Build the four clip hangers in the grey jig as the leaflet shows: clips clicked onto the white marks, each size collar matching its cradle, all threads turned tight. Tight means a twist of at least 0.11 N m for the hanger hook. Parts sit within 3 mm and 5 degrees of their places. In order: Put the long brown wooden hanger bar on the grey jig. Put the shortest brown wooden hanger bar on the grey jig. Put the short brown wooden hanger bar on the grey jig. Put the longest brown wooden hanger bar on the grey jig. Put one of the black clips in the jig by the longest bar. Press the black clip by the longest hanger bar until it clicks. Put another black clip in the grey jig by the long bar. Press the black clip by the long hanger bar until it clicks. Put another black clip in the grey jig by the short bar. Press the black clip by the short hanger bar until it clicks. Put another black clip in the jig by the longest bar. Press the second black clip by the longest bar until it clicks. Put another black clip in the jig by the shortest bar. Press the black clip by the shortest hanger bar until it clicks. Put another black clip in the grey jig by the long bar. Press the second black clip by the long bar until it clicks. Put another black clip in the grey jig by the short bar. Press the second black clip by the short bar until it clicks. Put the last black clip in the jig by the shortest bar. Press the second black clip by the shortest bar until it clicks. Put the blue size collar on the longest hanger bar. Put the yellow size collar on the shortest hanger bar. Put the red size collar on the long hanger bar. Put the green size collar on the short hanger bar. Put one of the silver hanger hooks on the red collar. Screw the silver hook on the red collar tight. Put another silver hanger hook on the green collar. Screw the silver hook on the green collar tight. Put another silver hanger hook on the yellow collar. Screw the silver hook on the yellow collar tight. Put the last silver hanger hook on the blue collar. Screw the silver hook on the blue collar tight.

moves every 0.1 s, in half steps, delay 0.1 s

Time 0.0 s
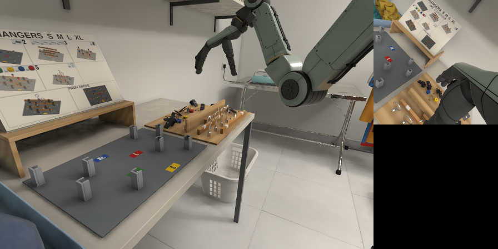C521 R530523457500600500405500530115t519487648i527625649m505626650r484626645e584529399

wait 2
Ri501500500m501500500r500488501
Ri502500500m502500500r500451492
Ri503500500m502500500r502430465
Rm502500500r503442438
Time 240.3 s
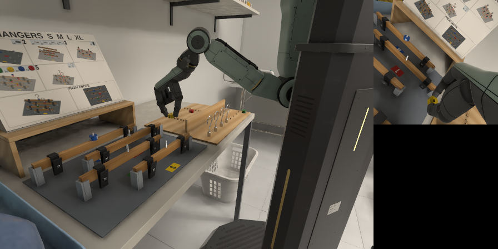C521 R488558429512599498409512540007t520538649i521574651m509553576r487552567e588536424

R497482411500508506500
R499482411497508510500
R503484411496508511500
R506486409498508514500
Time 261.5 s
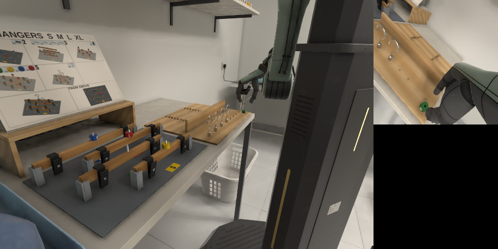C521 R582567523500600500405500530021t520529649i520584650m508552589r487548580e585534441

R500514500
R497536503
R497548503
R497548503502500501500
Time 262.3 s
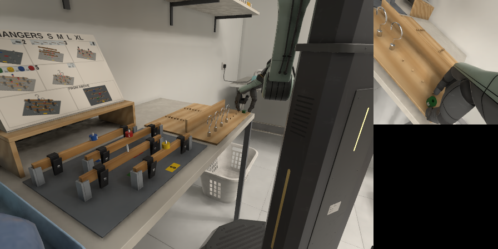C521 R582580524500600501405500530021t520529649i520584650m508552589r487548580e584535439

hold
hold
hold
Rt500504500i501497500
Rt500505500i501496500
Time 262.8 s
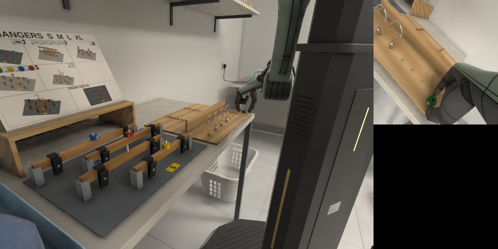C521 R582581524500600501405499530021t520529649i520584650m508552589r487548580e584535439

Rt500505500
Rt500505500i501496500
Rt500504500i501496500
Rt500504500i501496500
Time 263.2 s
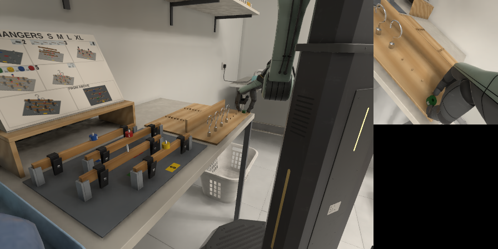C521 R582581524500600501405499531015t520534649i520582650m508552589r487548580e584535439

Rt500504500i501495500
R497504495t499504500
Rt500500499i500501500
Rt500504498i500498499m500500499r500500499
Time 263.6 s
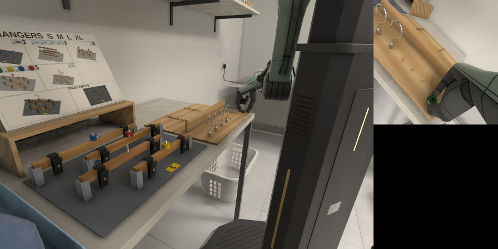C521 R582581524500600501405500531007t520538649i521577650m508552590r487548580e584535439

Rt501508497i501494498m500500496r500500497
Rt501510498i501492498r500500496
R497492495m500500496
R497478495m500500496r500500497
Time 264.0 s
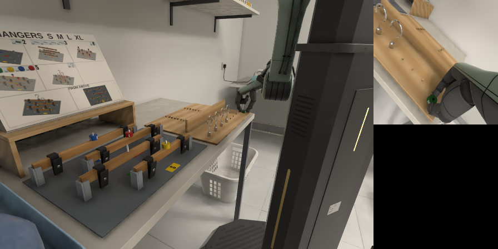C521 R582581524500600501405500531006t520540648i521577649m508553586r487548576e584535439

R499458497i501492498r500500497
R500442500t500504499i501495499m500500496r500500497
R500454500t500503499i501496499m500500496r500501497
R500480500t500505499i501495499r500501497
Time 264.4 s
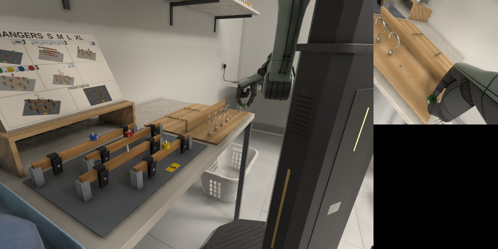C521 R582571523500600501405500530006t520540648i521577650m508553581r487548573e584535440

Rt500506498i500493498m500500497r500501497
Rt500503499i500497499m500501498r500501498
Rm500501500r500501500
R483492493m500500502r500501501
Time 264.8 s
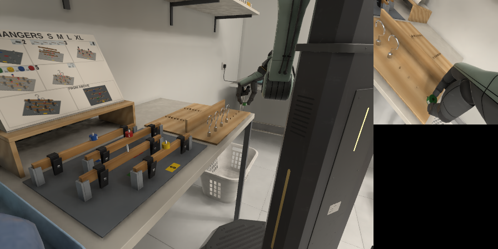C521 R582570523500600501405500530007t520539648i521577649m508553578r487550569e585534440

R456478480500502500500i500497500r500500502
R429466467500504500500
R408456458500504500500
R399452453500504500500i501495499
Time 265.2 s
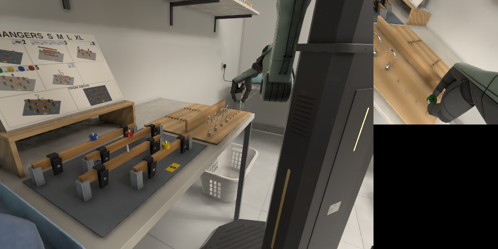C521 R570565518501600501405500532007t520539648i520578650m508553579r487550571e582535436

R398452453499504502500t501505499i501494498r500500499
R396456450499504502500t501506499i501493498m500500498r500501498
R400460445499506502500t501507498
R404464438t501508498i501493498m500501497r500501498
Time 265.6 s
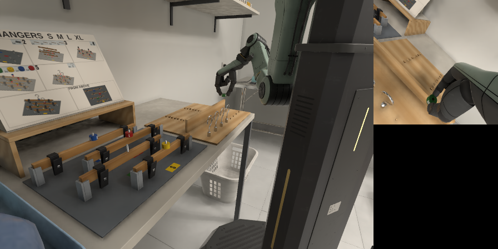C521 R548554508502600501406501535007t520539648i521576649m508553578r487551570e579536426

R411470436499504504500i501492498
R419478437t501508498r500501498
R427486439499502502500
R432488438499502502500
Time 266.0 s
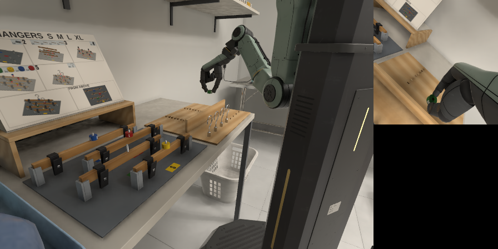C521 R529548494502600501407501538007t520540648i521576649m508554576r486552568e580536418

R436492438
R440496437499502502500
R445498436
R447498437501502503500
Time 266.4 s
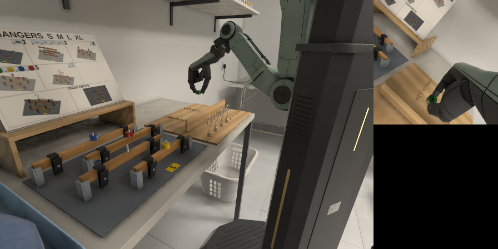C521 R515547480502600501408501539007t520540648i521576649m508554576r486552567e585535414

R448500439
R450502440499502502500
R448502439
R447500437
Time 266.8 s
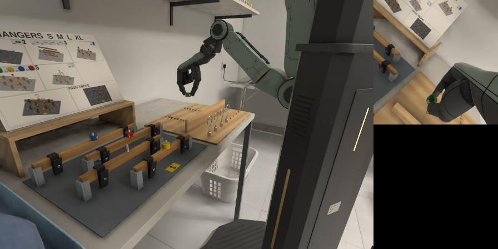C521 R503547466502600501409501541007t520540648i521576649m508554576r486552567e590535415

R447500437
R447500437499502502500
R448500433
R447500430497502501500
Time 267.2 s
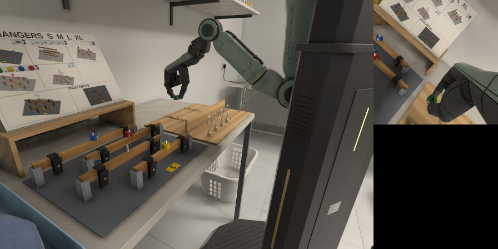C521 R491547452501600502409500542007t520540648i521576649m508554576r486552567e589535420

R446500426
R447502422500502500500
R450502415500502500500
R453502405497504501500
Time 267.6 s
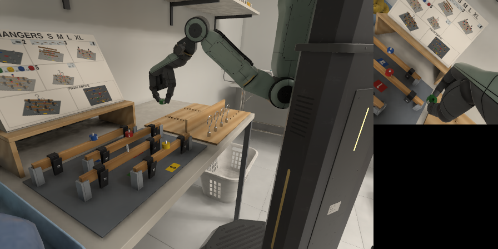C521 R480547435502600502410501544007t520540648i521576649m508554576r486552567e581536424

R455504397497504501500
R459504392498504499500
R465504386498504499500
R471506381500506500500
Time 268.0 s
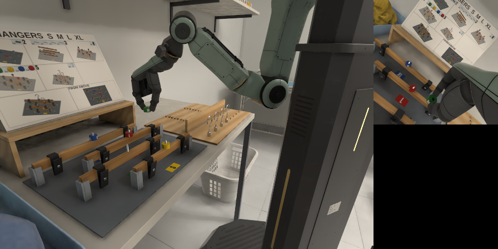C521 R471548416502600502411501547007t520540648i521576649m508554576r486552567e570536422

R475510381500506500500
R477516388497506501500
R480526403
R488540439498502499500
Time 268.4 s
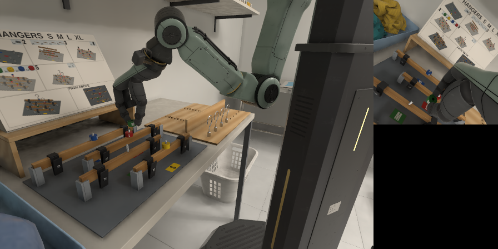C521 R464551387501600502414500551007t520540648i521576649m508554576r486552567e559533413

R495546475
R499532496
hold
Rt500507498i501493498
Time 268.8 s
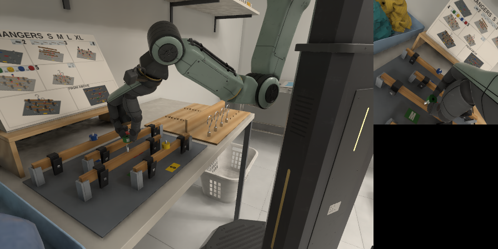C521 R463558381502600502415501552007t520540648i521576649m508554576r486552567e558533411

Rt500503499i501496499r500499501
Ri500497499m500499502r500499502
R499504502m500499503r500499503
R497508503m500499503r500499503
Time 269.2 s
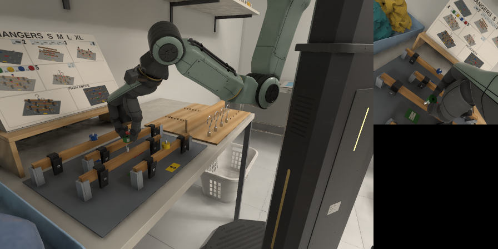C521 R463558381502600501414501552007t520539648i521577649m508553577r487551569e558533411

R497510503m500500502
R497510501
R500512500
R500512500
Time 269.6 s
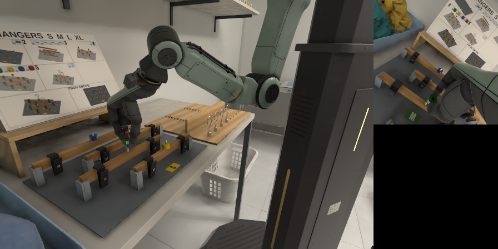C521 R462560382502600501414501552007t520539648i521577649m508553579r487550571e558533411

R500510500
R500510500
R500510500
R500512500
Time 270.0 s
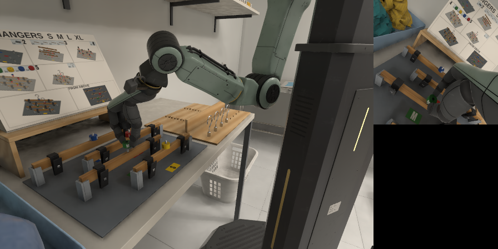C521 R462563382502600501414501552007t520539648i521577649m508553579r487550571e559533412

R500512500
R500510500
R500510500
R502510501
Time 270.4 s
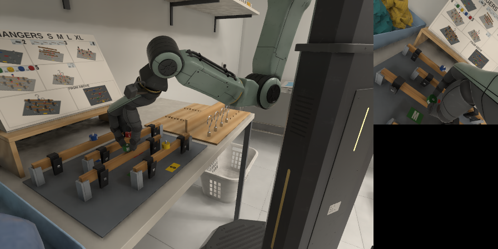C521 R462566382502600501414501552007t520539648i521577649m508553579r487550571e559533412

R502506501
hold
hold
Rt500502500i500497500m500500501
Rt500501500i500499500
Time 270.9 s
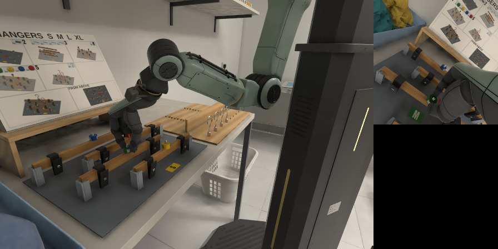C521 R462567382502600501414501552007t520539648i521577649m508553579r487550571e560534412

R500498500t500499500i500501500m500500499
Rm500500499
Rt500499500i500501500
Rt500499500i500501500
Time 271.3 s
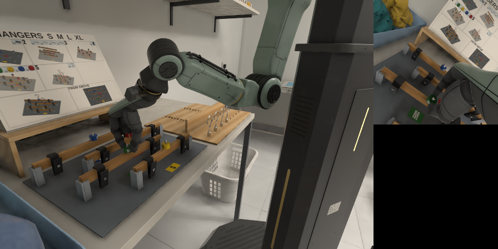C521 R462567382502600501414501552009t520538648i521579650m508553579r487550571e560534412

Rt500497500i499503500
Rt500492500i499505500m500500502r500499503
Rt500492500m500500506r500499506
Rr500499506
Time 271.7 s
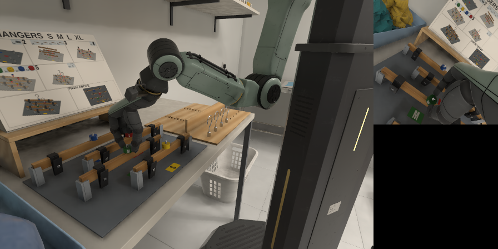C521 R462567382502600501414501552016t520533649i520583650m508553580r487550573e560534412

Rm500501505r500499505
Rm500500503
Rm500500503
Rr500500501
R500498500m500500502
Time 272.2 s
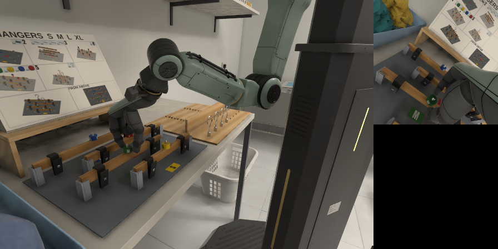C521 R462567382502600501414501552020t520529648i520584650m508553587r487548579e560534412

Rm500500502
R502490501
R506464502
R515436505
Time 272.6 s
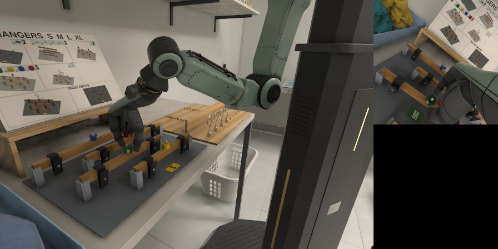C521 R463565382502600501414501552020t520529648i520584650m508552589r487548580e560534412

R539418515
R560416523
R560432523
R545454516
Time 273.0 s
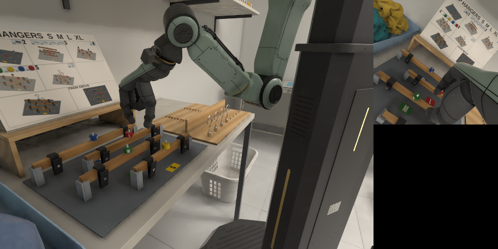C521 R472547385501600501414500552020t520529648i520584650m508552589r487548580e561534413

R522478509
R506494502
R500500500
hold
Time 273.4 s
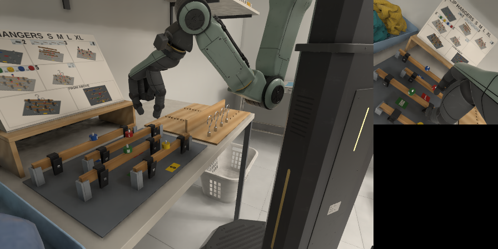C521 R476543387501600501414500552020t520529648i520584650m508552589r487548580e563534413

hold
hold
R500502500e507488504
Re514476509
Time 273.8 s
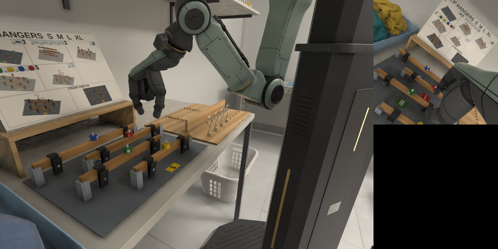C521 R477543387502600501414501552020t520529648i520584650m508552589r487548580e563534413

Re515470511
Re517468512
Re517466512
Re515466511
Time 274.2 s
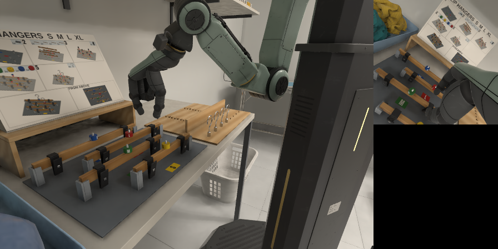C521 R476543387502600501414501552020t520529648i520584650m508552589r487548580e566528415

R500500500e514470509
Re510474507
R500498500e509480505
Re503488503
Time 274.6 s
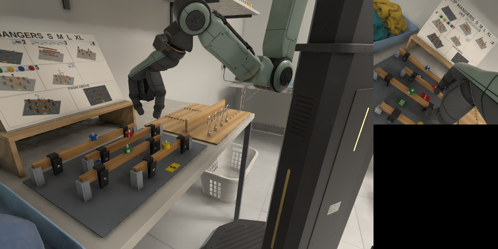C521 R476543387502600501414501552020t520529648i520584650m508552589r487548580e569521417

hold
hold
hold
hold
B498500502
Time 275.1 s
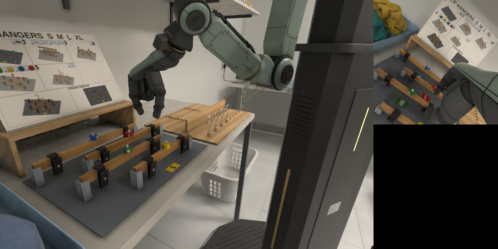C521 R476543387502600501414501552020t520529648i520584650m508552589r487548580e569520418

B492500507
B484500515
B474499523
B465499530
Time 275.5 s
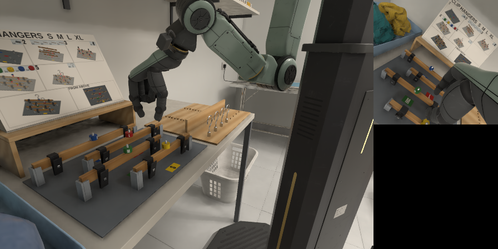C521 R479543379502600501413501549020t520529648i520584650m508552589r487548580e570520414

B458499535
R503500497 B452498542
B447498548
B444497550
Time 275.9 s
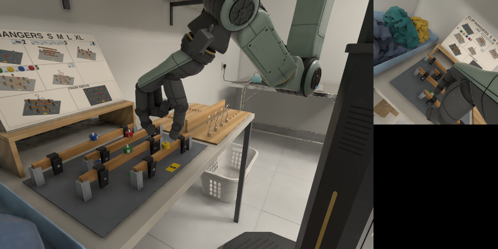C521 R490543353502600501408501540020t520529648i520584650m508552589r487548580e578520396

B441497553
R503498499 B440497553
B441497552
B443497551
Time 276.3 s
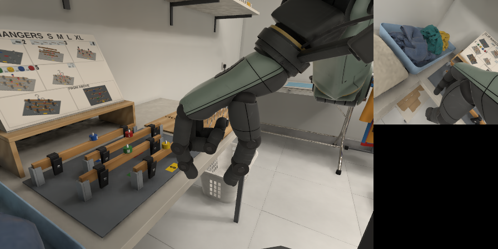C521 R515543310501600502403501522020t520529648i520584650m508552589r487548580e591520372

B447497547
B452498542
B459498535
B466499530
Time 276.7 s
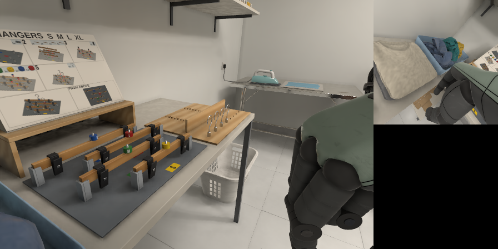C521 R539543281501600502400500509020t520529648i520584650m508552589r487548580e607520352

R497500503 B474499522
B483499515
B493499507
hold
